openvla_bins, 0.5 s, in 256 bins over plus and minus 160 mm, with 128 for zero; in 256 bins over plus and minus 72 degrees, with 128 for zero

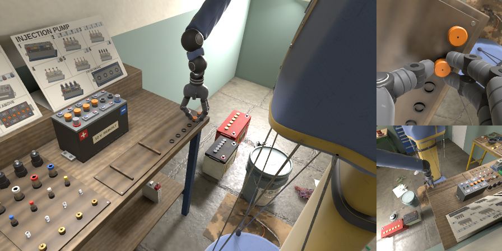R 29 -42 1231, -4 79 61, 98 15 -13, 13, tips 0 -17 176, 15 18 178, -15 17 178. Base. Camera 1565, 9 -79 -61

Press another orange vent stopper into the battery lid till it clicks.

91 95 92 126 147 143 1 128 133 125 128 124 126 128 124 126 128 128 128
